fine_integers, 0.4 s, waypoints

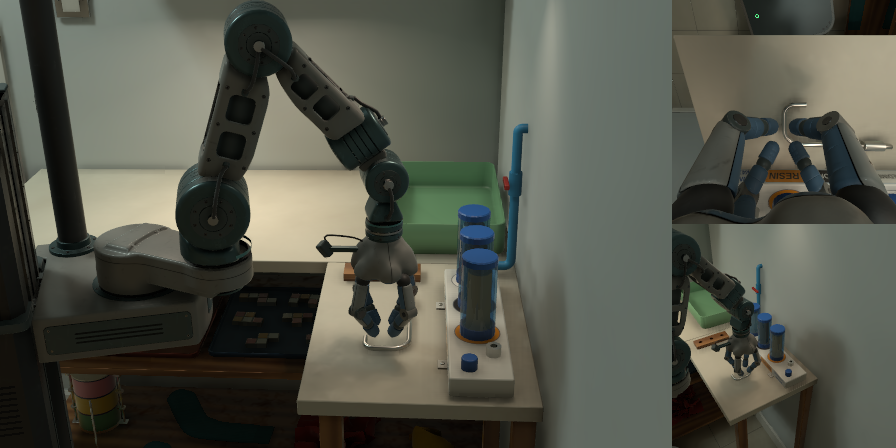R 454 -122 55, -1 0 -100, 87 49 -1, 27, tips 0 -23 157, 23 0 157, 0 23 157, -22 0 157. Base. Camera 150 -1413 812, 16 90 -40, 98 -19 -3
45370,-12164,5485,-15859,-27082,101,2695,0,-2343,15663,2254,0,15678,0,2251,15667,-2227,0,15660,0,0,0

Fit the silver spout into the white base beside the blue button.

45205,-12183,1326,-16011,-27097,57,2923,0,-2395,15679,2426,0,15737,0,2432,15720,-2397,0,15722,0,0,3
